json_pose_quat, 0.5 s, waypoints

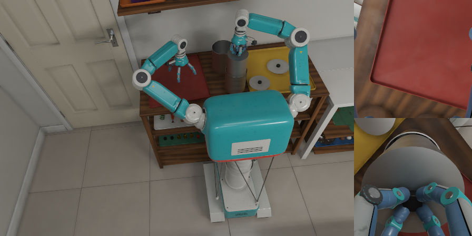R 394 -25 290, 2 0 -100, 1 100 0, 14, tips 0 -14 121, 14 0 122, 0 14 122, -14 0 122. L 400 299 188, -1 0 -100, 34 94 0, 126, tips 0 79 119, 79 0 119, 0 -79 119, -79 0 119. Base. Camera -740 289 1267, 60 5 -80, -6 -99 -11
{"right": {"position": [0.394, -0.025, 0.290], "rotation": [0.011, 0.003, 1.000, 0.002], "gripper": 0.014, "thumb": [0.000, -0.014, 0.121], "index": [0.014, 0.000, 0.122], "middle": [0.000, 0.014, 0.122], "ring": [-0.014, 0.000, 0.122]}, "left": {"position": [0.400, 0.299, 0.188], "rotation": [0.003, -0.173, -0.985, -0.001], "gripper": 0.126, "thumb": [0.000, 0.079, 0.119], "index": [0.079, 0.000, 0.119], "middle": [0.000, -0.079, 0.119], "ring": [-0.079, 0.000, 0.119]}, "base": [0.000, 0.000, 0.000]}

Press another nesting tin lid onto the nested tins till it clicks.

{"right": {"position": [0.396, -0.028, 0.195], "rotation": [0.014, 0.003, 1.000, 0.003], "gripper": 0.000, "thumb": [0.001, 0.015, 0.098], "index": [-0.026, -0.001, 0.082], "middle": [0.004, -0.026, 0.082], "ring": [0.022, -0.001, 0.093]}, "left": {"position": [0.399, 0.298, 0.189], "ring": [-0.080, 0.000, 0.119]}}
